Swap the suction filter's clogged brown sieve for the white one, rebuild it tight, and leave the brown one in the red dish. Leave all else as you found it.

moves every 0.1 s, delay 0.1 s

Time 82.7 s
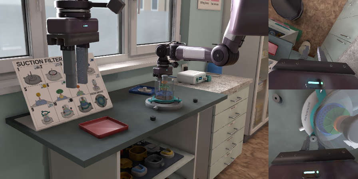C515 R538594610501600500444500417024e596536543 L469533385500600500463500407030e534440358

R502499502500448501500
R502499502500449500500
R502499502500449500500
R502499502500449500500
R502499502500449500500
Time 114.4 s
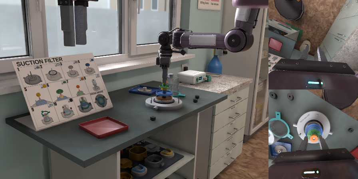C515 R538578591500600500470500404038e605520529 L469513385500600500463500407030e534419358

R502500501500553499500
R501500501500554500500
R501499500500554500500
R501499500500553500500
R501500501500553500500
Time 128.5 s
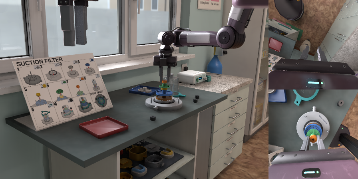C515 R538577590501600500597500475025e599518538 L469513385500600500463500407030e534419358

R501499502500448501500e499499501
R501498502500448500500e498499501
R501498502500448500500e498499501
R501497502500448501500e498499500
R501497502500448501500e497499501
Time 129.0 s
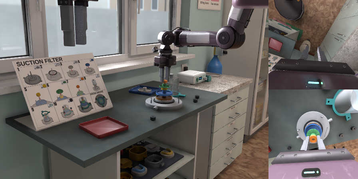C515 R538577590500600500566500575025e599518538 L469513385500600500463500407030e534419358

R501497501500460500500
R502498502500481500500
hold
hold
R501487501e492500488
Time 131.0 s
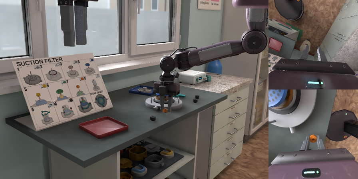C515 R536605550501600500585499447025e617520526 L469513385500600500463500407030e534419358

R500508501
R501502501500500501500
hold
R502500500
R501500500500500500540
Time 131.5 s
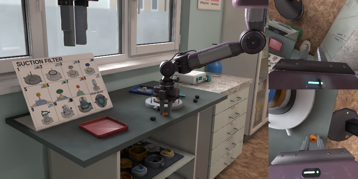C515 R536608550500600500585500447025e617520527 L469513385500600500463500407030e534419358

R501500501500500500540
R501500501500500500540
R501500500500500500540
R501499500500500500540
R501499501500500500540
hold
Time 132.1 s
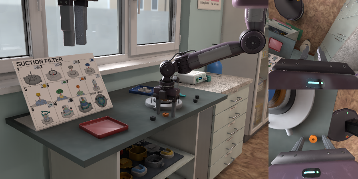C515 R536608550500600500585500447065e617520527 L469513385500600500463500407030e534419358

hold
hold
hold
R501497500
R501487500
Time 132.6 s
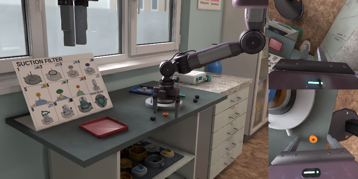C515 R536608550500600500584500447098e617520527 L469513385500600500463500407030e534419358

R502474501500501500500
R504463505500509500500
R507458510500520500500
R511464516500534500500
R514474522499546500500
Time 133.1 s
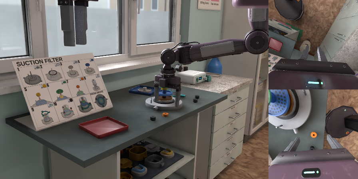C515 R537590553500600501571501429098e621520520 L469513385500600500463500407030e534419358

R515483525499551500500
R514488526500552499500
R512490526500552499500
R510490525500551500500
R507490524501551500500
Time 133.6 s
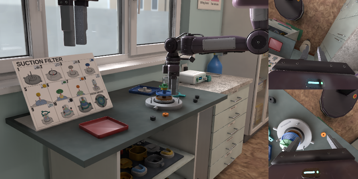C515 R544582565500600500489500401098e620520517 L469513385500600500463500407030e534419358

R505490523501552499500
R502491523500552500500
R499491523500551500500
R495491523500551500500
R492491523500551500500e478498526
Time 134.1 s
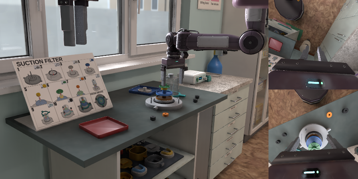C515 R546577578500600500410500456098e615521523 L469513385500600500463500407030e534419358

R489492522500550499500
R487492520500548500500
R489494515500538500500
R492496510500526500500
R496497505500513500500
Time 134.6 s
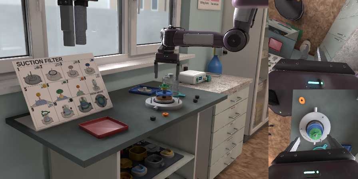C515 R539573589500600500410500544098e603519535 L469513385500600500463500407030e534419358

R500498502500504500500
hold
hold
hold
R501514500
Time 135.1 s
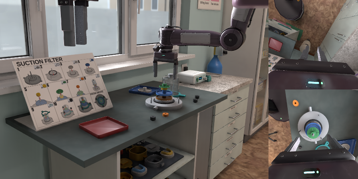C515 R538572590500600500416500555098e601518537 L469513385500600500463500407030e534419358

R501528500500499500500
R500535499
R501538499
R501531499
R501520500
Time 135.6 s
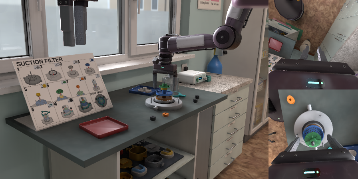C515 R538590590500600499416501554098e591517526 L469513385500600500463500407030e534419358

R502509501
hold
R501500500
hold
R501500500500500500473
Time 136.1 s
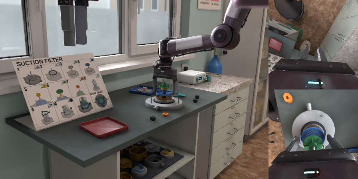C515 R538593590500600500416500554098e590517526 L469513385500600500463500407030e534419357

hold
R501499501
hold
hold
hold
hold
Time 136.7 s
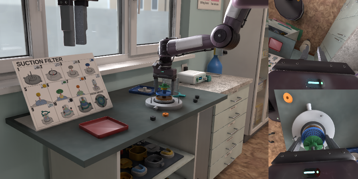C515 R538593590500600500416500554083e589517526 L469513385500600500463500407030e534419358

hold
Re503501501
Re510503503
Re513504503
Re513503503
Re512502503
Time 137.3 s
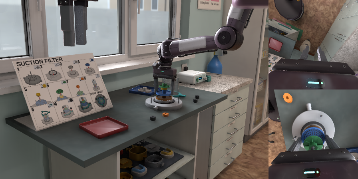C515 R538593590501600500416501554083e595518527 L469513385500600500463500407030e534419358

Re510502503
R502498501e509502503
R501492501e509501503
R501484501
R502476501
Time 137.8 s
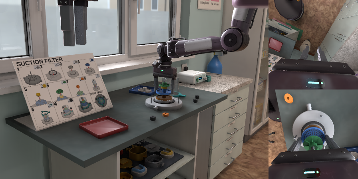C515 R538590590501600500416501554083e600519528 L469513385500600500463500407030e534419358

R501471501
R501469501
R501468501
R501472500
R500477499
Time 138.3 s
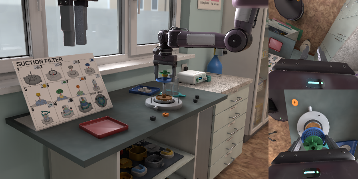C515 R538574590500600500416500554083e604520530 L469513385500600500463500407030e534419358

R498484497
R496490495
R492497492
R489502489
R486508484
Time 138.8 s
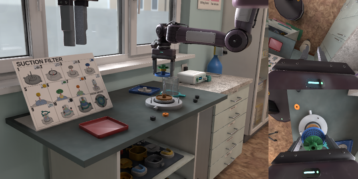C515 R534569586501600500416501554083e605519532 L469513385500600500463500407030e534419358

R484512482
R482515481500500501500
R481516480
R482516480
R482516480
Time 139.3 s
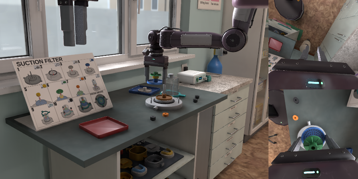C515 R523577575500600500416500554083e599519529 L469513385500600500463500407030e534419358

R482516480
R482516480
R482517481
R483518482
R485521483
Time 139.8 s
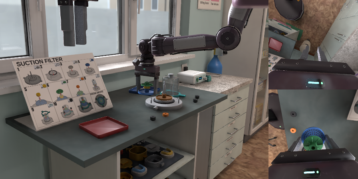C515 R512587564500600500416500554083e591517526 L469513385500600500463500407030e534419358

R487524485
R491527489
R494528493
R497526497
R500523499
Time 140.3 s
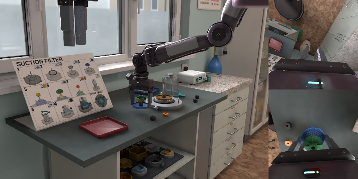C515 R507601559500600500416500554083e584515524 L469513385500600500463500407030e534419357

R502518500
R502512500
R501505500
hold
hold
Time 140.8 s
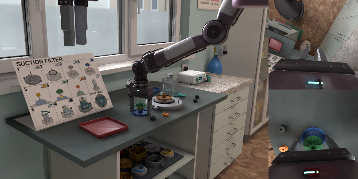C515 R507609559500600500416500554083e579513525 L469513385500600500463500407030e534419357

R502500501500500500515
hold
hold
hold
R501498500
R501485500
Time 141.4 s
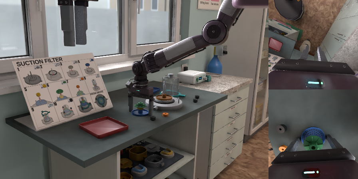C515 R507609559500600500416500554098e579513525 L469513385500600500463500407030e534419357

R501471500
R502458501
R503451502
R507453505
R513460512
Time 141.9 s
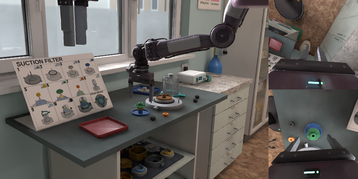C515 R507589559499600500416499554098e586516524 L469513385500600500463500407030e534419357

R522469522
R530478532
R536486537
R538491538
R538493538
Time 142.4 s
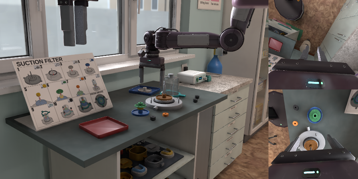C515 R522576574500600500416500554098e598519529 L469513386500600500463500407030e534419358

R536493537
R530494530
R522496522
R512497512
hold
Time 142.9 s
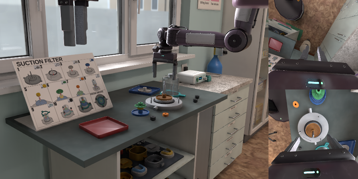C515 R538573590500600500416500554098e604520531 L469513385500600500463500407030e534419358

hold
hold
R501500501
hold
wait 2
R501514500500500500460
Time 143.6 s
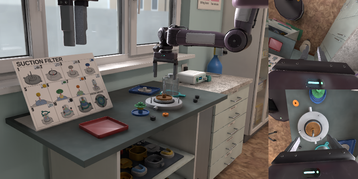C515 R538573590500600500416500554098e605520531 L469513385500600500463500407030e534419358

R501530500500500500460
R501541501500501500460
R501544501500501500460e489499494
R501535500500500501460
R501522500
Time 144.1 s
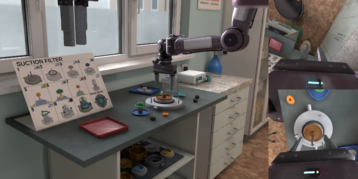C515 R538589590501600500416501555066e600519528 L469513385500600500463500407030e534419358

R502510501
hold
hold
R501500500
R501500500
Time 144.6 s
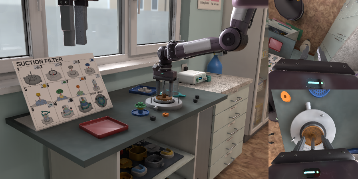C515 R538595590500600500416500554058e599519528 L469513385500600500463500407030e534419358

hold
hold
R501499500500500500471
hold
R502500501
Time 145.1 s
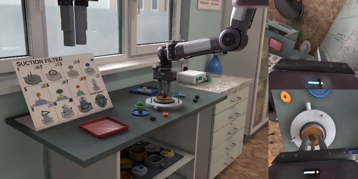C515 R538595590500600500416500554026e599519528 L469513385500600500463500407030e534419358

hold
R501500501
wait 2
R501489501
R501477501
R501465501
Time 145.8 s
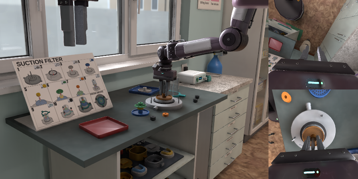C515 R538592590500600499416500554021e600519528 L469513385500600500463500407030e534419358

R501457501
R501456501
R501459501
R500469502
R501482504
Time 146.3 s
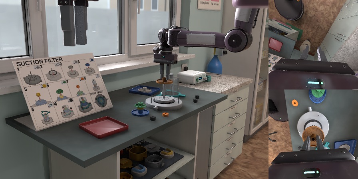C515 R538572590499600500416499554021e605520531 L469513385500600500463500407030e534419358

R500494508
R499501511
R500502508
hold
hold
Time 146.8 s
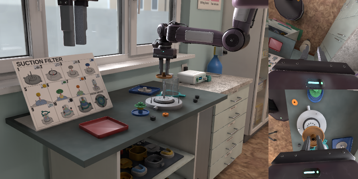C515 R537568594500600500416500554021e603519534 L469513385500600500463500407030e534419358

hold
B500501503
B501502512
B502504524
B502506537
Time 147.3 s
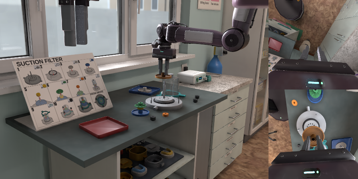C515 R534568592500600500415500552021e600519533 L471512382500600500465500406030e537419354

B503508548
B504510557
B504512564
B504513569
R501499500 B504513573
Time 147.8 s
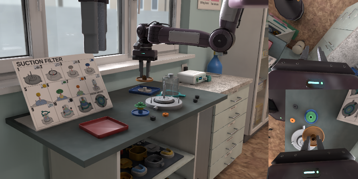C515 R508568572500600500407500536021e585519527 L485513354500600500483500401030e554419340

B504513574
B504512572
B504512568
B504511562
B503510554
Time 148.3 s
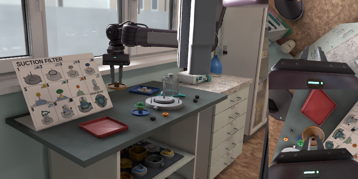C515 R478568534500600500400500508021e564519512 L516513318500600500511500401030e587420324

B503508545
B502506534
B501503521
B501501509
hold
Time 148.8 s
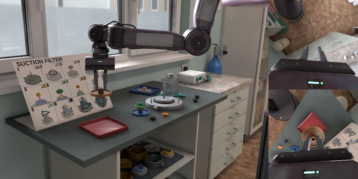C515 R466568509500600500400500493021e555519502 L537513302500600500526500404030e606419319

hold
hold
hold
hold
hold
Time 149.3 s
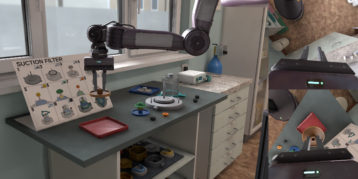C515 R465568509500600500400500493021e554519501 L537513302500600500527500404030e606419319

hold
hold
R501511501
R501524500
R501535500500501500500
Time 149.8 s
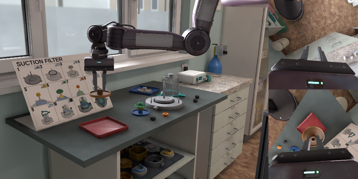C515 R465570509500600500400500493021e554519501 L537513302500600500527500404030e606419319

R501540500
R501535500
R501525501
R501513501
hold
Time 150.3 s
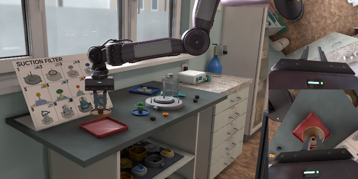C515 R465589509500600500400500494021e552519495 L537513302500600500527500404030e606419319

hold
hold
hold
R507505507
R513512512500501500500
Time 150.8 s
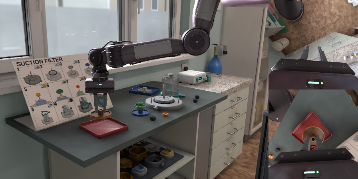C515 R466590509500600500400500493021e553519495 L537513302500600500527500404030e606419319

R512523510
R507531506
R502527503
R500518501
R501509501
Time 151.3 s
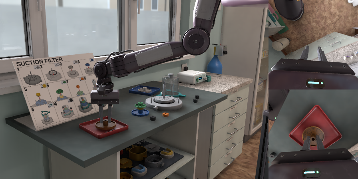C515 R470603512500600500400500494021e553519493 L537513302500600500527500404030e606419319

hold
hold
hold
R501501501500500500519
hold
hold
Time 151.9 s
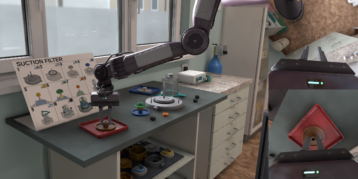C515 R470604512500600500400500494021e552519493 L537513302500600500527500404030e606419319

hold
hold
R500499501
R500497501
R500489501
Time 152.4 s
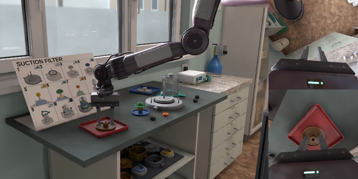C515 R470605512500600500400500494040e552519493 L537513302500600500527500404030e606419319

R500480503
R499477508500501500500
R495476515500503500500
R491470525500506500500
R488463533500508500500
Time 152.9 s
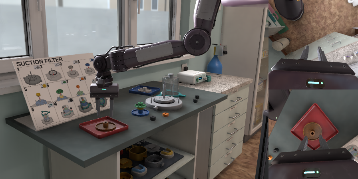C515 R469595515500600500400500497040e553519495 L537513302500600500527500404030e606419319

R487461535499508500500
R487461535499508500500
R487460535500508500500
R488460535500508499500
R488461535500508500500
